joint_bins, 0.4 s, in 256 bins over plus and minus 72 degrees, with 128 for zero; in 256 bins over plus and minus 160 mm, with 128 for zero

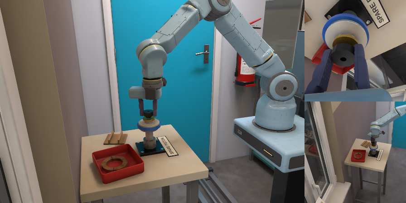R joints 19 37 36 95 -43 66 -57, 589 45 139, 1 0 -100, -91 42 -1, 34. Torso joints 512. Camera 774 805 442, -22 -92 -32, -97 25 -4

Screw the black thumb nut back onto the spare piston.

115 127 110 123 141 127 203 85 128
